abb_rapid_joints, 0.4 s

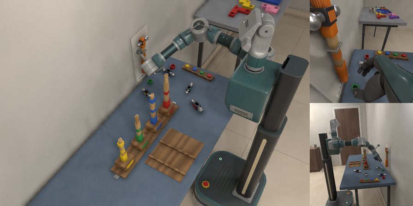R joints 94 9 -116 76 -116 100 2, 648 -76 152, 55 -12 -83, -21 -98 0, 37, tips 15 21 124, 24 73 125, 6 73 125, -10 40 66, -22 40 59. Torso joints 619. Base. Camera -137 971 1304, 39 -54 -74, -83 -55 -4
MoveAbsJ [93.6,9.1,-116.2,75.6,-115.9,99.6,2.4], vmax, fine, tool0;
g_MoveTo 37.4;
Set_thumb [15.0,20.5,124.1];
Set_index [24.2,72.9,125.0];
Set_middle [6.4,73.0,125.1];
Set_ring [-9.7,39.9,66.1];
Set_little [-21.7,39.5,59.5];
Set_torso [618.7];
Set_base [0.0,0.0,0.0];

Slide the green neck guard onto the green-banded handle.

MoveAbsJ [84.6,5.9,-117.7,59.0,-115.6,93.8,-1.8], vmax, fine, tool0;
g_MoveTo 37.6;
Set_thumb [15.4,20.3,124.2];
Set_index [24.2,72.9,124.9];
Set_middle [6.3,73.1,125.0];
Set_ring [-9.7,39.7,65.9];
Set_little [-21.5,39.7,59.6];
Set_base [-0.2,0.2,0.0];
